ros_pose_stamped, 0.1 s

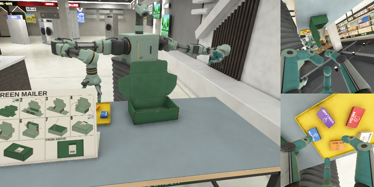R 231 -492 117, 0 0 -100, -100 -10 0, 87, tips 0 -52 146, 44 26 146, -44 25 147. L 460 328 274, 14 -96 -24, 97 18 -16, 9, tips 0 0 147, 16 -10 108, -17 -9 108. Base. Camera 1152 -873 553, -72 57 -39, 61 79 2
right_pose: {position: {x: 0.2311, y: -0.4923, z: 0.1170}, orientation: {x: -0.740, y: 0.672, z: -0.002, w: 0.001}}
right_gripper: {position: 0.0870}
right_thumb: {thumb_x: 0.0000, thumb_y: -0.0522, thumb_z: 0.1464}
right_index: {index_x: 0.0444, index_y: 0.0256, index_z: 0.1464}
right_middle: {middle_x: -0.0442, middle_y: 0.0255, middle_z: 0.1467}
left_pose: {position: {x: 0.4600, y: 0.3283, z: 0.2739}, orientation: {x: 0.465, y: 0.634, z: -0.443, w: 0.432}}
left_gripper: {position: 0.0094}
left_thumb: {thumb_x: 0.0000, thumb_y: 0.0001, thumb_z: 0.1471}
left_index: {index_x: 0.0164, index_y: -0.0095, index_z: 0.1083}
left_middle: {middle_x: -0.0166, middle_y: -0.0092, middle_z: 0.1079}
base: {forward: 0.0000, left: 0.0000, turn_left: 0.000}

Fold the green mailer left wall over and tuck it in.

right_pose: {position: {x: 0.2999, y: -0.4463, z: 0.1208}, orientation: {x: -0.853, y: 0.523, z: -0.001, w: 0.001}}
right_gripper: {position: 0.0876}
right_thumb: {thumb_x: 0.0000, thumb_y: -0.0524, thumb_z: 0.1464}
right_index: {index_x: 0.0443, index_y: 0.0260, index_z: 0.1462}
right_middle: {middle_x: -0.0446, middle_y: 0.0258, middle_z: 0.1464}
left_pose: {position: {x: 0.4605, y: 0.3283, z: 0.2737}, orientation: {x: 0.465, y: 0.634, z: -0.443, w: 0.432}}
left_index: {index_x: 0.0164, index_y: -0.0095, index_z: 0.1078}
left_middle: {middle_x: -0.0161, middle_y: -0.0096, middle_z: 0.1083}
base: {forward: -0.0001, left: -0.0001, turn_left: 0.000}
